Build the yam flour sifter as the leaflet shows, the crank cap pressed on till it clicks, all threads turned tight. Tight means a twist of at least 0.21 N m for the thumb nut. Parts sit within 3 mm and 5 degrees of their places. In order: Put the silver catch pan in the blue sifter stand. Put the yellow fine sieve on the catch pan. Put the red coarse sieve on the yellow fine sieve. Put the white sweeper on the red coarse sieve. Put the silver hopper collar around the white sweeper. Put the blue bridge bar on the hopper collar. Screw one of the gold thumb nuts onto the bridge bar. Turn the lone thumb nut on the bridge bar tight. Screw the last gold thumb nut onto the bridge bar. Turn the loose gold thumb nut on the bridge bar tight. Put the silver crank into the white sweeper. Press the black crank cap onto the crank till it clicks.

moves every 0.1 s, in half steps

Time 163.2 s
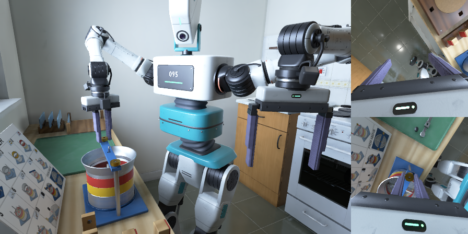C514 R432571446500600501578499563029e410468509 L561553360500600500400500508128e623484404

R499500498500552500500
R499500498501522502500
hold
R499500498498500501500
hold
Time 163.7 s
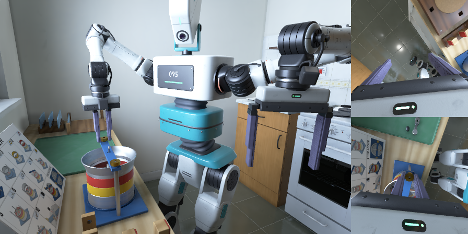C514 R432571446500600501587500549029e411467508 L561553360500600500400500508128e623484404

R499500498500500500510
R499500498500500500509
hold
hold
hold
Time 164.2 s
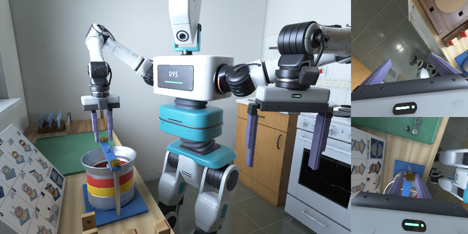C514 R431571446500600501587500549039e411467508 L561553360500600500400500508128e623484404

hold
hold
R500500500500482500500
R500500500500454500500
R500500500500426500500
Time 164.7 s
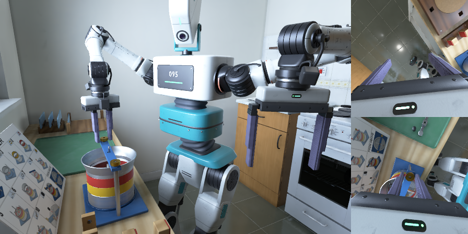C514 R431571446500600500573500568038e410468508 L561553360500600500400500508128e623484404

R500502500500404500500
R500502500500394500500
R498500501500390500500e486520504
R500500500500390500500
R500500500500390500500
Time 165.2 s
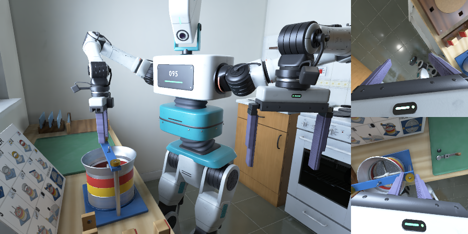C514 R431571446500600500481500598038e406474510 L561553360500600500400500508128e623483404

R500500500502390499500
R500500500500390500500
R500500500500390500500e492518503
R500500500500390500500
R500500500502392499500
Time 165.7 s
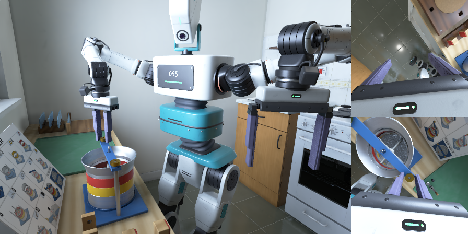C514 R431571446500600500406499534038e403480511 L561553360500600500400500508128e623484404

R500500500502392499500e492516503
R500500500499390498500
R500500500499390498500
R501502502500390500500e496512500
R500500500500390500500
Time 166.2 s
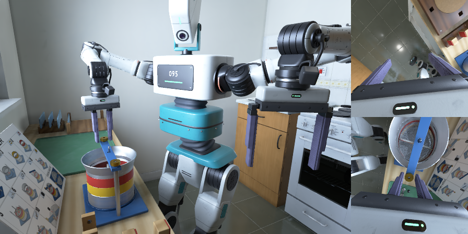C514 R431571446500600500417500445038e401485512 L561553360500600500400500508128e623483404

R500500500500390500500
R500500500502390499500
R500500500502390499500e497510499
R499500498500390500500
R500500500500390500500
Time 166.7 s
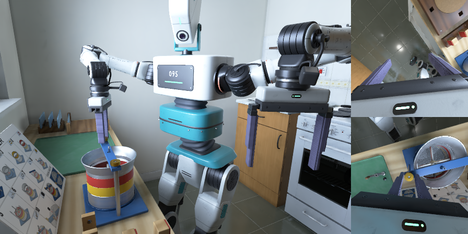C514 R431571446500600500516500401038e399489512 L561553360500600500400500508128e623484404

R501500502500390500500e497510499
R500500500500390500500
R500500500500390500500
R500502500502402499500
R500500500502418499500e499504498
